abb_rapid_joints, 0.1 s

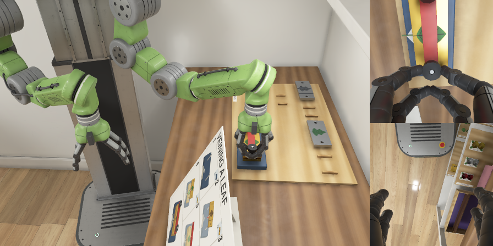R joints -45 -41 89 66 119 149 74, 316 38 92, 0 0 -100, 0 100 0, 126, tips 18 -74 147, 18 74 147, -18 74 147, -18 -74 147. L joints 48 -19 71 62 63 -151 -93, 348 488 75, 0 0 -100, 31 95 0, 22, tips 19 19 145, 18 -19 146, -18 -6 145, -18 3 146. Torso joints 643. Base. Camera 1056 243 755, -79 6 -61, 12 99 -7
T_ROB_R: MoveAbsJ [-45.0,-41.4,89.0,65.6,118.7,149.4,73.7], vmax, fine, tool0;
T_ROB_R: g_MoveTo 126.1;
T_ROB_R: Set_thumb [18.4,-73.8,146.7];
T_ROB_R: Set_index [18.4,73.6,146.7];
T_ROB_R: Set_middle [-18.4,73.6,146.7];
T_ROB_R: Set_ring [-18.4,-73.6,146.7];
T_ROB_L: MoveAbsJ [47.5,-19.3,71.5,62.0,63.0,-151.2,-92.7], vmax, fine, tool0;
T_ROB_L: g_MoveTo 22.1;
T_ROB_L: Set_thumb [18.7,19.2,145.1];
T_ROB_L: Set_index [18.4,-18.9,145.8];
T_ROB_L: Set_middle [-18.4,-5.8,145.4];
T_ROB_L: Set_ring [-18.4,3.1,145.9];
Set_torso [643.1];
Set_base [0.0,0.0,0.0];

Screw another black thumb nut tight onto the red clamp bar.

T_ROB_R: MoveAbsJ [-45.0,-41.5,89.0,65.8,118.7,149.3,73.7], vmax, fine, tool0;
T_ROB_L: MoveAbsJ [47.3,-19.5,71.7,62.5,63.8,-152.4,-95.4], vmax, fine, tool0;
T_ROB_L: g_MoveTo 7.0;
T_ROB_L: Set_thumb [18.4,-11.0,129.0];
T_ROB_L: Set_index [22.4,26.1,116.8];
T_ROB_L: Set_middle [-18.4,36.1,111.6];
T_ROB_L: Set_ring [-18.4,-40.4,109.2];
Set_base [-0.1,0.2,0.0];
